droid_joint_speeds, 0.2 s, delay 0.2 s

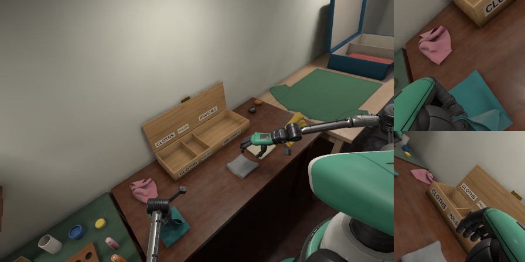R joints 116 79 -122 121 65 -18 23, 518 -200 944, 32 22 -92, 75 54 38, 60, tips 15 10 124, 21 84 125, 4 84 125, -13 85 122, -27 87 109. L joints 81 60 -77 97 69 -72 38, 543 273 882, -27 0 -96, -96 0 27, 0, tips 14 -37 125, 18 -51 126, 5 -48 126, -12 -47 122, -27 -49 109. Torso joints 236. Base. Camera 97 329 1692, 65 -40 -65, -62 -77 -15

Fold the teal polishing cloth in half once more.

[0.00, 0.00, 0.00, 0.00, 0.00, 0.00, 0.00, 0.38, 0.000, 0.000, 0.000, 0.000, 0.000, 0.000, 0.000, 0.000, 0.000, 0.000, 0.000, 0.000, 0.000, 0.000, 0.000, 0.03, -0.46, -0.03, -0.74, 0.14, -0.16, -0.33, 1.00, 0.000, 0.000, 0.000, 0.000, 0.000, 0.000, 0.000, 0.000, 0.000, 0.000, 0.000, 0.000, 0.000, 0.000, 0.000, 0.000, 0.000, 0.000, 0.00]
